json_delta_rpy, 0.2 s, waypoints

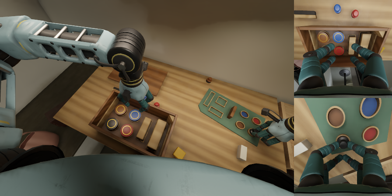R 270 -486 832, 1 -1 -100, 65 -76 1, 14, tips 18 -14 130, 19 16 130, -19 6 128, -19 -7 128. L 313 59 975, 0 0 -100, -33 -94 0, 39, tips 19 28 131, 19 -27 131, -19 -28 131, -19 27 131. Base. Camera 118 4 1352, 50 4 -87, 8 -100 0

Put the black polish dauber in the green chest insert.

{"right": {"position": {"x": -0.3, "y": 0.0, "z": 0.1}, "rotation": {"roll": -0.1, "pitch": 0.1, "yaw": 0.0}, "thumb": {"thumb_x": 0.0, "thumb_y": -1.5, "thumb_z": 0.0}, "index": {"index_x": 0.0, "index_y": 0.5, "index_z": 0.0}, "middle": {"middle_x": 0.0, "middle_y": 1.5, "middle_z": 0.0}, "ring": {"ring_x": 0.0, "ring_y": -0.5, "ring_z": 0.0}}, "left": {"position": {"x": 17.4, "y": 12.6, "z": -4.9}, "grip": 0.81, "thumb": {"thumb_x": 0.0, "thumb_y": 28.9, "thumb_z": 0.1}, "index": {"index_x": 0.0, "index_y": -29.7, "index_z": 0.0}, "middle": {"middle_x": 0.0, "middle_y": -29.7, "middle_z": 0.0}, "ring": {"ring_x": 0.0, "ring_y": 29.7, "ring_z": 0.1}}, "base": {"forward": -0.2, "left": -0.2, "turn_left": 0.0}}
